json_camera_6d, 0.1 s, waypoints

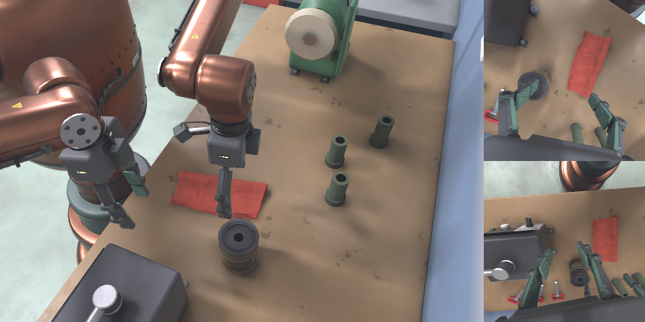R -204 80 711, 16 65 74, 21 -75 62, 60. L -19 53 773, 0 63 77, 20 -76 62, 116. Camera 780, -1 -64 -77
{"right": {"position": [-0.204, 0.080, 0.711], "rotation": [-0.965, -0.053, 0.257, 0.208, -0.755, 0.623], "gripper": 0.060}, "left": {"position": [-0.019, 0.053, 0.773], "rotation": [-0.979, -0.154, 0.131, 0.202, -0.760, 0.618], "gripper": 0.116}}

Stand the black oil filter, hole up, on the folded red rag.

{"right": {"position": [-0.204, 0.080, 0.711], "rotation": [-0.964, -0.056, 0.259, 0.210, -0.758, 0.618], "gripper": 0.060}, "left": {"position": [-0.009, 0.111, 0.733], "rotation": [-0.980, -0.155, 0.129, 0.201, -0.760, 0.618], "gripper": 0.116}}
